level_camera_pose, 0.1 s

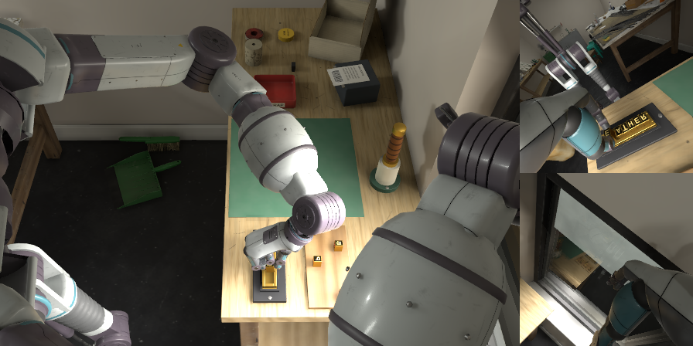R 345 654 402, 0 100 0, 98 0 18, 119, tips 21 -14 152, 30 130 154, 6 130 155. L 28 1176 656, 9 100 0, 99 -9 6, 4, tips 23 -41 153, 25 -75 155, 9 -56 78. Base. Camera 1244, 0 78 62, 100 -1 0
R586664351500600500598500518119t500500500i500500500m500500500 L507794414509600500599491506004t500500500i500500500m500500500 B500500500

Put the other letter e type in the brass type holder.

R586663351 L507795414509600500599491506000t503478493i503522492
